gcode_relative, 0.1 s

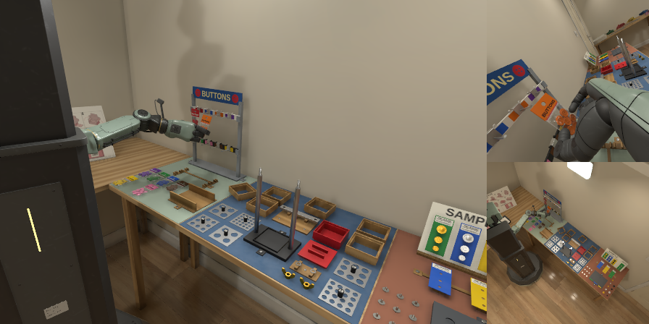R 188 -637 233, 22 -91 -36, -97 -23 0, 24, tips 23 26 129, 22 85 132, 8 54 76, -14 51 68. Base. Camera -827 -32 552, 72 -60 -36, -63 -78 4

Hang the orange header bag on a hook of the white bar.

G91 G1 X0.9 Y-2.8 Z3.1 A-0.2 B0.3 C0.0 S8.6
